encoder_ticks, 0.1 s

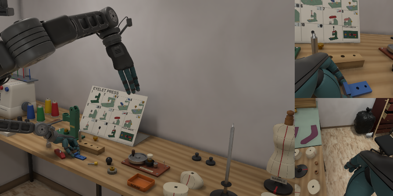R joints 122 11 -99 78 -85 97 -34, 578 12 526, 25 40 -88, 28 -90 -33, 96, tips 15 -12 123, 21 106 124, 4 106 125, -13 107 122. L joints -45 10 28 111 47 -24 30, 310 463 15, 52 -38 -77, -60 -80 -1, 15, tips 15 -24 125, 15 -63 126, 6 -44 74, -10 -40 66. Torso joints 415. Base. Camera 543 -1082 784, 8 96 -28, 100 -8 3
3431,2176,926,2938,1082,3152,1663,96,15,-12,123,21,106,124,4,106,125,-13,107,122,1540,2163,2370,3314,2584,1780,2389,15,15,-24,125,15,-63,126,6,-44,74,-10,-40,66,415,0,0,2048

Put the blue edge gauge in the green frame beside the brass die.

3431,2176,926,2937,1082,3152,1662,96,15,-12,123,21,106,124,4,106,125,-13,107,122,1538,2161,2374,3322,2581,1773,2392,0,17,-42,120,18,-47,120,6,-44,71,-10,-40,63,415,0,0,2048
